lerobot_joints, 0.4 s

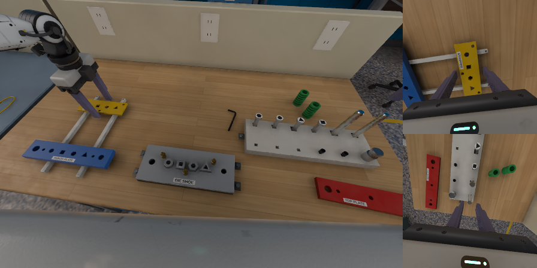R joints 96 73 -76 87 90 -110 -70, 436 -486 171, 0 0 -100, 99 -11 0, 36. L joints 104 51 -118 75 -77 76 -76, 536 387 25, 0 0 -100, 99 -10 0, 80. Torso joints 339. Camera 141 3 445, 56 2 -83, 4 -100 0
{"right_j1.pos": 95.5, "right_j2.pos": 73.2, "right_j3.pos": -75.6, "right_j4.pos": 86.5, "right_j5.pos": 90.2, "right_j6.pos": -110.0, "right_j7.pos": -70.3, "right_grip.pos": 28, "left_j1.pos": 103.8, "left_j2.pos": 50.8, "left_j3.pos": -118.2, "left_j4.pos": 75.0, "left_j5.pos": -76.7, "left_j6.pos": 75.6, "left_j7.pos": -75.6, "left_grip.pos": 62, "t1.pos": 338.6}

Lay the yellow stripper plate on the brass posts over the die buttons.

{"right_j1.pos": 95.5, "right_j2.pos": 73.2, "right_j3.pos": -75.6, "right_j4.pos": 86.5, "right_j5.pos": 90.2, "right_j6.pos": -110.0, "right_j7.pos": -70.3, "right_grip.pos": 28, "left_j1.pos": 103.8, "left_j2.pos": 50.8, "left_j3.pos": -118.2, "left_j4.pos": 75.0, "left_j5.pos": -76.8, "left_j6.pos": 75.6, "left_j7.pos": -75.6, "left_grip.pos": 35, "t1.pos": 338.6}
